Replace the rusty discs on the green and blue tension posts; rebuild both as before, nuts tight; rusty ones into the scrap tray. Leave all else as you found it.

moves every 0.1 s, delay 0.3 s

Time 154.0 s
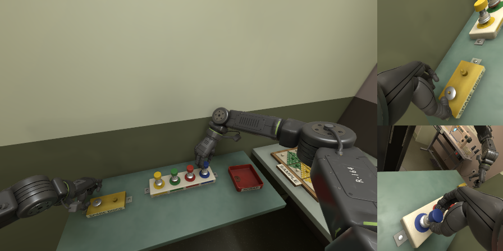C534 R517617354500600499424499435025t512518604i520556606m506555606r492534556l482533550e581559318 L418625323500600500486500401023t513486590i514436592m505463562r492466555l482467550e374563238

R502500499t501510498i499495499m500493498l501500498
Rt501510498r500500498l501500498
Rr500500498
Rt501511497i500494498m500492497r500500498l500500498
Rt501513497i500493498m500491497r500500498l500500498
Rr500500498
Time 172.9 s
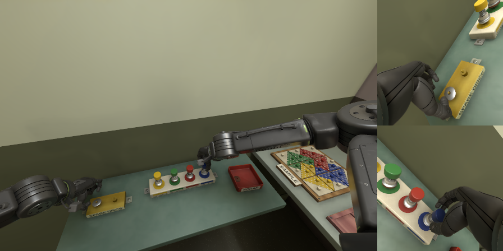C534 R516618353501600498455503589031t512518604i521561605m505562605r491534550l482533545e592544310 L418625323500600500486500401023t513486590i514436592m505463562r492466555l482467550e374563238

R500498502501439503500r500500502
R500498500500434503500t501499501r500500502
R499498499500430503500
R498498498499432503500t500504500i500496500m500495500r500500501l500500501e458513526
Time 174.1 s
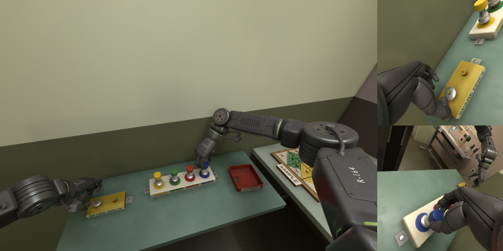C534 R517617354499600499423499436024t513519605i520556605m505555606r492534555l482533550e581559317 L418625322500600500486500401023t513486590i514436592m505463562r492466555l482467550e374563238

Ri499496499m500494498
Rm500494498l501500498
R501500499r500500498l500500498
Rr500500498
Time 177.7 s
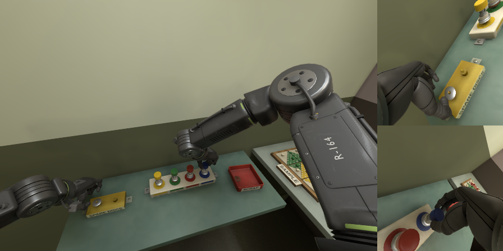C534 R517618354500600500576500565025t512521604i520558605m505558606r492536547l482535543e556528318 L418625323500600500486500401023t513486590i514436592m505463562r492466555l482467550e374563238

R501499499500428501500t500499500r500499504l500500502e584547481
R502498499501428501500r500499503l500499503e577550475
R503498500501429501500r500498506l501498505e562545474
R504499500502431501500t501499500l500499503
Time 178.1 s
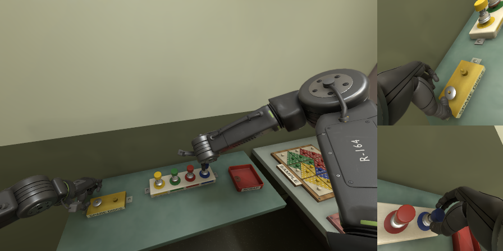C534 R517618354500600498521502598031t512518604i520562605m505562606r492536547l482535543e574532316 L418625323500600500486500401023t513486590i514436592m505463562r492466555l482467550e375563238

R503498502502436502500r500499504l500500502
R502497503502442503500l500500501e509513495
R500497503501444503500l501499502e504525500
R500498502500441503500
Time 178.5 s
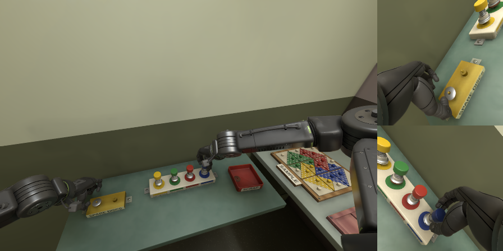C534 R517618353502600497444504583032t512517604i520562605m505562606r492534553l482533547e594546309 L418625323500600500486500401023t513486590i514436592m505463562r492466555l482467550e374563238

R500498500500436503500l500500501
R499498499500431503500
R498497498500430503500t500502500i500497500m500496499e461515525
R498498498499439503500t500504500i500495500m500494499
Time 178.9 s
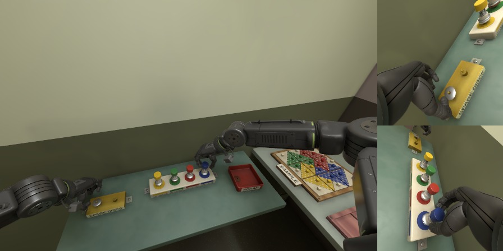C534 R517618354503600499405503531033t513517604i520562605m505562606r492534555l482533549e597552308 L418625323500600500486500401023t513486590i514436592m505463562r492466555l482467550e374563238

R498497498499452502500t500504500i500495500m500495500
R499498498500470501500t500504500i500495500m500495500
Rt500503500i499500500m500501500
Ri499499499m500499499
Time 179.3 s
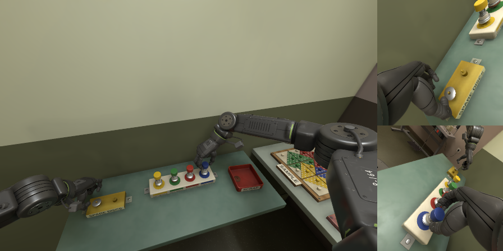C534 R517618354501600500409501457028t513518604i520559605m505559605r492534555l482533550e587558314 L418625323500600500486500401023t513486590i514436592m505463562r492466555l482467550e374563238

Rt500509498i499496499m500496499r500501498l500500499
Rt501514496i500493498m500493497r500500497l501500498
R500500499500500500500
Rt500514496i499492498m500493497r500500498l501500498
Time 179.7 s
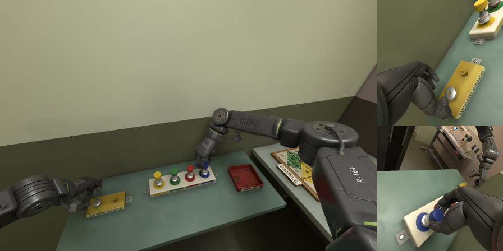C534 R517617354500600500423500436024t513520605i519557605m505557605r492534555l482533550e581559317 L418625322500600500486500401023t513486590i514436592m505463562r492466555l482467550e374563238

R500499499500506500500m500493498r500500498l500500498
R500499499500517500500r500500498e510495496
R500499499500533500500r500500498l500500498
R501499500500550500500
R501500500500561500500t501514496i499494498r500500498l500501498e537487477 Le500500501
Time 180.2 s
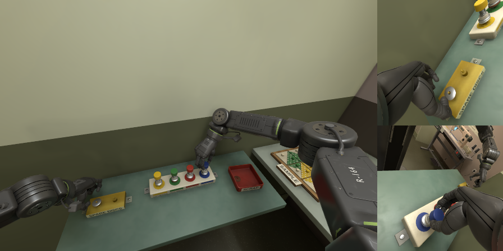C534 R517618354500600500423500436021t513522604i520555605m505555604r492534552l483533547e581559317 L418625322500600500486500401023t513486590i514436592m505463562r492466555l482467550e374563238

R501500500501567500500
R501500499501567501500
R501499498501562502500i499492499r499501499l500501499e515479487
R500499498500558502500e511491491
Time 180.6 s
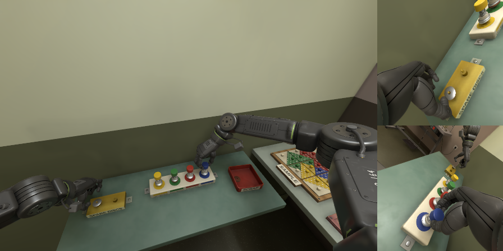C534 R517618354502600500402502479021t513522604i520555605m506556605r492534549l482533545e591556312 L418625323500600500486500401023t513486590i514436592m505463562r492466555l482467550e374563238

R500500498500559502500
R500500499501563501500
R500499500502568500500t503513497r500501499
R500499500503571500500e469506522
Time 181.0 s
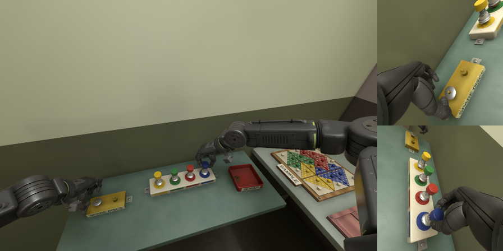C534 R517618354502600499413502549021t512523604i520555605m506556605r492534548l482535543e598549307 L418625323500600500486500401023t513486590i514436592m505463562r492466555l482467550e374563238

R500499500503572500500e454492528
R500500500502573500500e441475530
R500500499501572499500e422455528
R501499499501572498500e412444520
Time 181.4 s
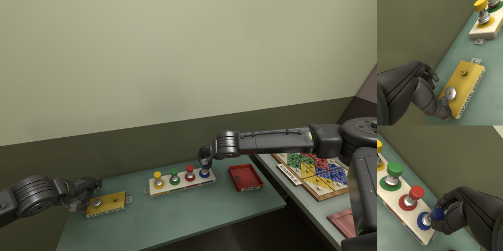C534 R517618354501600498468503595021t512523604i521556606m506557605r491535547l482535543e594551310 L418625323500600500486500401023t513486590i514436592m505463562r492466555l482467550e374563238

R501498500502565497500t504512496i498492497m499491497r500501500e416449511
R502498500502554497500t504511497e430464504
R501498499501535497500t501505499i499496499m500496499e453478500
R501498499500515498500t499500500i501500500m501501500r500499500e473486498
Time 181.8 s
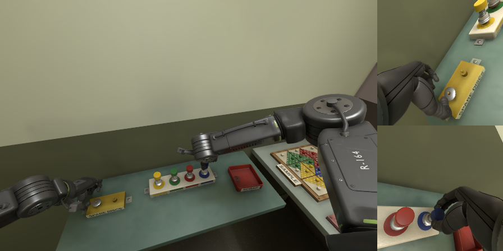C534 R516618354498600498546503589020t512523604i521556606m506557605r491535547l482535543e573540319 L418625323500600500486500401023t513486590i514436592m505463562r492466555l482467550e374563238

R501499499500498499500t498500500i501501500m501502500
R501499499500486500500t499499500i500502500m500502500
R501499500500469500500t499498500i500502500m500503500e514491495
R501499500500451500500t499496500i500504500m500504500e534495493
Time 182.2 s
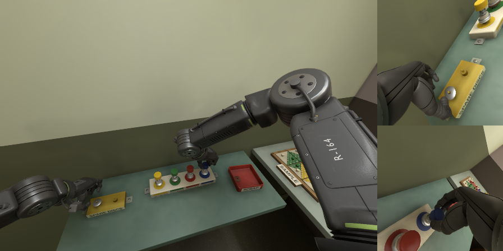C534 R517618354500600500581500558022t513522604i520557606m505557605r492536547l482535543e556530319 L418625322500600500486500401023t513486590i514436592m505463562r492466555l482467550e375563238

R501500499500437500500e559512492
R501500498500430501500m500501500e578533489
R501500498500428501500t500499500i499502500r500500502l500500501e586546483
R502499499501428501500t501499500i499501500r500499503l500498504e579551477
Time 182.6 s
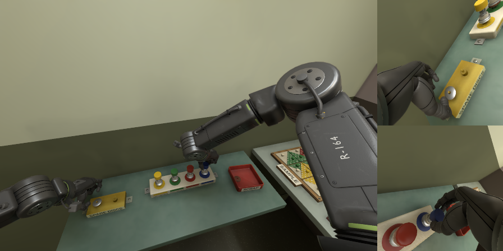C534 R517618354500600500561500579028t512519604i521559606m506561605r492535547l482535543e560527318 L418625323500600500486500401023t513486590i514436592m505463562r492466555l482467550e375563238

R503498500502429501500r500501504l500499503e566548474
R503498500502431501500r500499505e546531477
R503498501502435502500l500500501
R502498502502440502500i500499500r500499503l500500501e513511492
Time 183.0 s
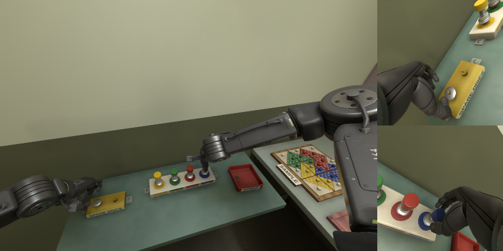C534 R516618353500600497486503599032t512517604i520562606m506562605r492535549l482534545e585539313 L418625323500600500486500401023t513486590i514436592m505463562r492466555l482467550e374563238

R501497503501444503500l500500501e505522499
R501498503501442502500r500500501l500500501
R500498501500437503500r500500501l500500501
R499498499500432503500l501499503
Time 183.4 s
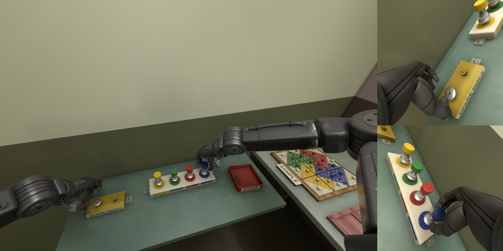C534 R517618353502600498422503562033t512517604i520562606m506562605r492534554l481533547e596546308 L418625323500600500486500401023t513486590i514436592m505463562r492466555l482467550e374563238

R498497498499429503500t500501500i500498500m500499500e463520524
R498497498499436503500t500504500i500494500m500495500e458511525
R498498498499448503500
R499498498500465502500t500504500i500494500m500495500
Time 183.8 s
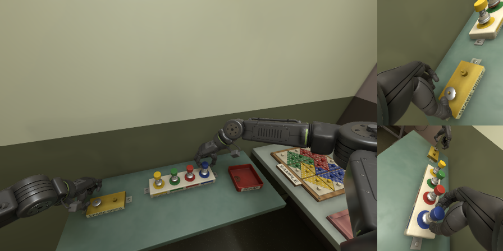C534 R518618354503600500400503499032t512517604i520562606m506562605r492534555l482533549e594555310 L418625323500600500486500401023t513486590i514436592m505463562r492466555l482467550e374563238

Rt500504500i500500499m500495500
R500499499t500499500m500495500
Rt500504499i499496499m500499499l500500499
Rt500509498i499493499m500497498r500500498l500500498
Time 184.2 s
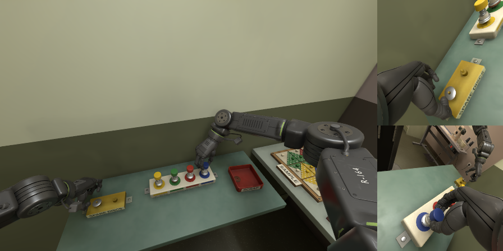C534 R517618354500600499419499441024t512520604i520557606m506557605r492534555l482533550e583559317 L418625322500600500486500401023t513486590i514436592m505463562r492466555l482467550e375563238

hold
R501499499500503500500t500510498i499494499m500496499r500500497l501500498
R501499499500513500500l501501498
R501499499500527500500t500510498r500500498
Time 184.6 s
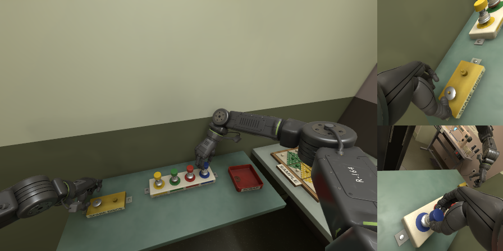C534 R517618354500600500423500436022t513521604i520555605m505556605r492534555l482533549e581559317 L418625322500600500486500401023t513486590i514436592m505463562r492466555l482467550e374563238

R501500500500545499500r500500498l500500498e532491484
R501500500500559499500t502510497m499495498r500500498l500500498
R501500500501566500500t502512497i499493498r500500498
R501500499501567501500t502513496i499491497m500494497r500500498l500500498e526476481
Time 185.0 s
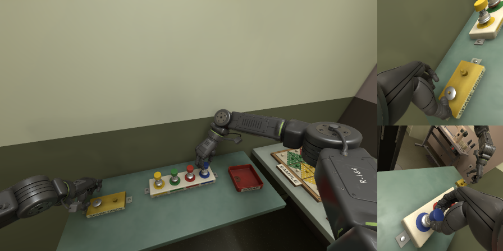C534 R517618354500600500416500446022t512521604i520555605m506556605r492534552l483533547e584559316 L418625322500600500486500401023t513486590i514436592m505463562r492466555l482467550e374563238

R501500499501564502500r500501498e518476485
R500499498500559502500m500494498l500501499e512488490
R500499497500558502500t500512497l500501499
R500500498501562501500
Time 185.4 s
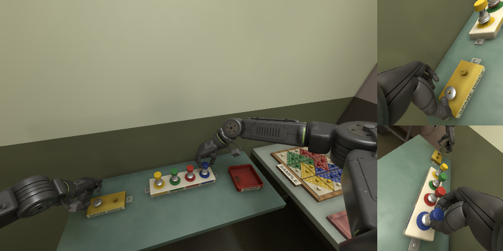C534 R517618354503600500401503512021t513522604i520556605m505556605r492533550l482533545e595553310 L418625323500600500486500401023t513486590i514436592m505463562r492466555l482467550e374563238

R500499499502567501500t502512497r499501499l500501499
R500499500503570501500e474505519
R500499500503572500500e460498526
R500499500502572500500e444481530
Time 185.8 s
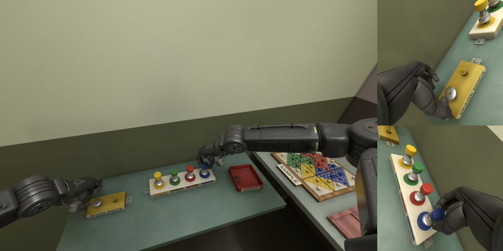C534 R517618353502600498430503571020t511523604i521556605m505557605r492534548l482534543e598551307 L418625323500600500486500401023t513486590i514436592m505463562r492466555l482467550e374563238

R500500499501572499500t504512497r500501499e428461529
R500499499501572498500e414445523
R501498499501568497500e413447514
R502498499502558497500e425460506
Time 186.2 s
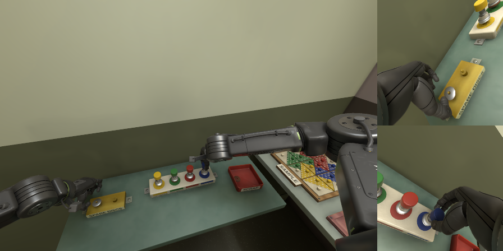C534 R517618354499600498502502600020t511523604i521555605m505556605r491535547l482535543e587550314 L418625323500600500486500401023t513486590i514436592m505463562r492466555l482467550e374563238

R501498499502541498500t502506499i499495499m500496499e446475501
R501498499501521498500t499501500i500499500m500499500e467483498
R501499499500503499500t499499500i500501500m500501500
R501499499500489499500t500499500i500501500m500502500
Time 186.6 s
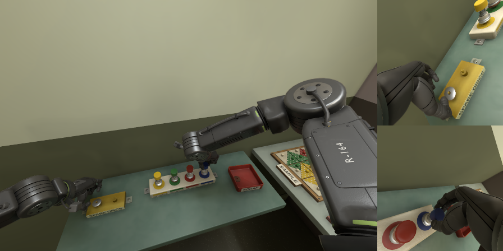C534 R517618354499600499570502572020t512523604i521556605m505556605r491536547l482535543e563534319 L418625323500600500486500401023t513486590i514436592m505463562r492466555l482467550e375563238

R501499499500474500500t500498500i500502500m500502500e510492496
R501499500500456500500t500498500i500502500m500503500
R501500499500441500500t500497500i500503500m500503500e551506493
R501500498499433500500e575525490
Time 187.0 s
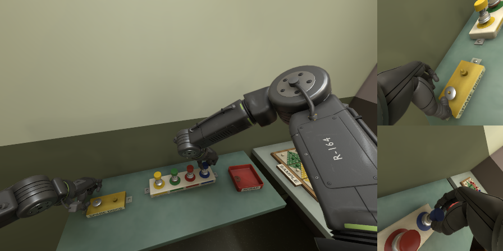C534 R517618354500600500579500562024t511521604i521557605m505558605r491536547l482535543e556529319 L418625322500600500486500401023t513486590i514436592m505463562r492466555l482467550e375563238

R501500498500429501500i500502500r500499501l500500501e585543485
R502499499501428501500t501499500i499501500e583550478
R503498500502429501500t501499500i499501500r500498505l500498504e571549474
R503498500502430501500r500499504l500499503e552539476
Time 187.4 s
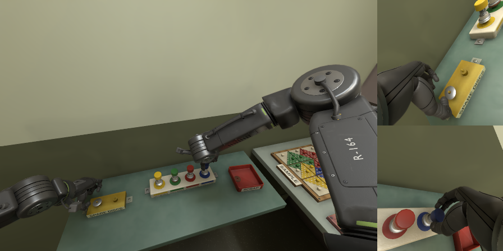C534 R517618354500600499532501595030t511518604i521560605m505562605r491536547l482535543e570530317 L418625323500600500486500401023t513486590i514436592m505463562r492466555l482467550e375563238

R503498501501433501500l501499505
R502498502501438502500r500501503e515511491
R501497503501443503500l501499502e507517497
R500498503501443503500r500500502l500500501
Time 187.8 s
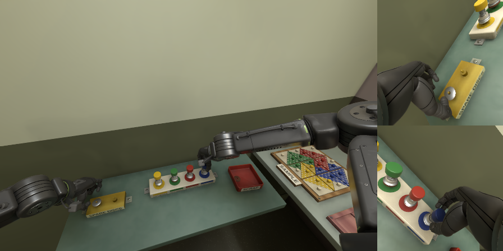C534 R516618353502600498454503589032t512517604i520562605m505562605r491534551l481534546e593544310 L418625323500600500486500401023t513486590i514436592m505463562r492466555l482467550e374563238

R500498501500439503500l500500501
R499498500500434503500r500500501l500500501
R498497499500430503500r500500501
R498497498500433504500t501504501i500494500m500495500r500499501e461515524
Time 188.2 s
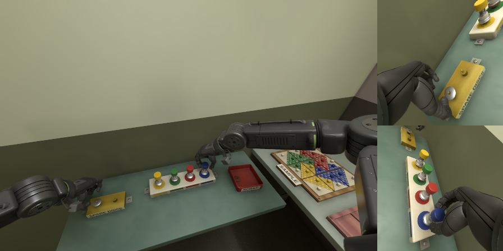C534 R517619354503600499408503540032t512517604i520562605m505562605r492535554l482533549e597550308 L418625323500600500486500401023t513486590i514436592m505463562r492466555l482467550e374563238

R498498498499444503500
R499498498499459502500t500505500i500494500m500495500
Rt500506500i500499500m500495500
R501499499500489500500t500501500m500495500
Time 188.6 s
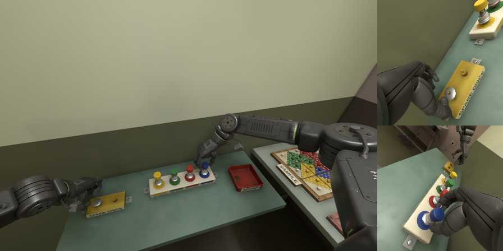C534 R517618354502600500406502467030t512518604i520560606m505561605r492534555l482533550e589557313 L418625323500600500486500401023t513486590i514436592m505463562r492466555l482467550e374563238

Rt500503499i500497499m500499499
Rt500509498i499494499m500497498r500500499l500500499
Rt500513496i499493498m500495497r500500497l501500498
R500499499500501500500t500512497m500494498
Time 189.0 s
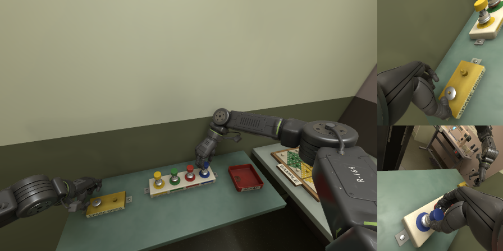C534 R517618354500600499423499436023t513521605i520557606m505556606r492533555l482533550e581558317 L418625322500600500486500401023t513486590i514436592m505463562r492466555l482467550e374563238

R500499499501509500500t500512497i499493498r500500498l501500498
R500499499501518500500m500494498r500500498l501500498
R500499499501532500500r500500498
R501499499500544500500t501513497r500500498l500500498e531492484
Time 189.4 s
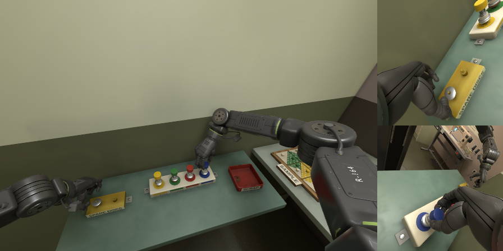C534 R517618354500600499424500435021t513522605i520556605m505556605r492533553l482533548e581559317 L418625322500600500486500401023t513486590i514436592m505463562r492466555l482467550e374563238

R501499499500553500500r500500498l500500498
R501499499500556500500t501514496i499493498m500493498r500500498
R500500499500557500500t501515496i499491498r500501498l500501498
R501500499500557501500m500492497e517476486
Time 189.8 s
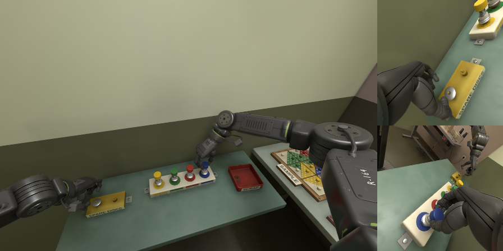C534 R517618354501600500408501461021t513522605i520555605m505555605r492533551l483533546e588558314 L418625323500600500486500401023t513486590i514436592m505463562r492466555l482467550e374563238

R500500498501557501500i498491498e510481491
R500499498501557502500r500501499l500501499
R500499498501557501500
R500499499501558501500
